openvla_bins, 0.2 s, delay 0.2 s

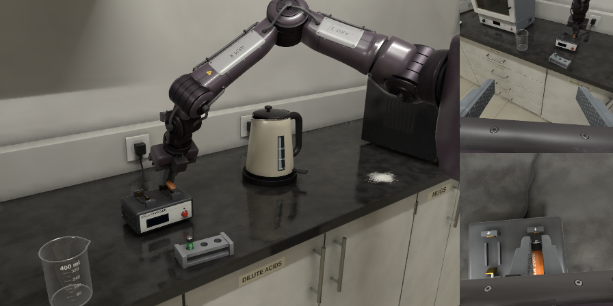R -164 68 1071, -28 68 68, 82 -20 53, 14. L 301 24 472, -80 24 55, 49 -25 83, 110. Camera 538, 0 -94 -34

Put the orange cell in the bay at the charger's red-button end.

127 132 130 128 128 128 23 128 128 128 128 128 128 255
